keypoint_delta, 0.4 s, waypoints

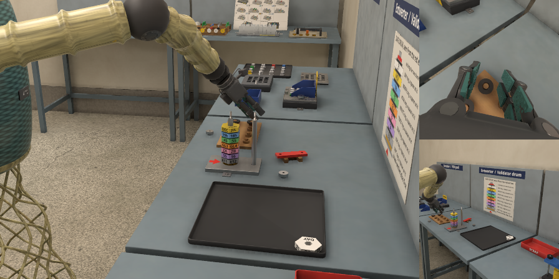R 150 531 1652, 63 75 23, 34 0 -94, 48. Base. Camera 591, 0 36 93, 100 1 0

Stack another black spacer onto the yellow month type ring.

R502513500501499499501499499 B500500500
